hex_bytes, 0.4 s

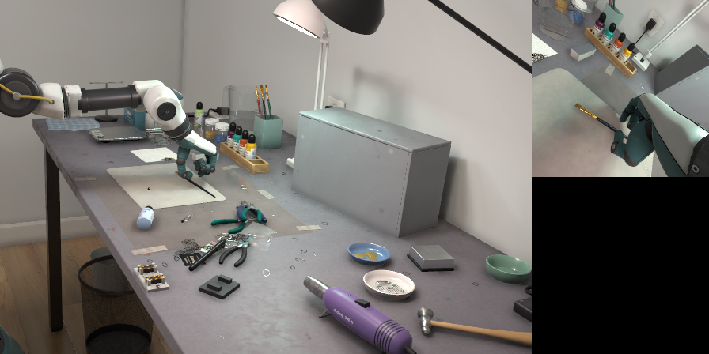R -128 545 1526, 0 100 0, 81 0 59, 7, tips 17 31 106, 18 63 108, 6 43 74, -10 41 66, -21 39 60. Base. Camera 1313, 3 33 95, 100 -8 0

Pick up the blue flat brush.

8017F78C28088057E3EE2800800800800800800800800800800800800800800800800800800
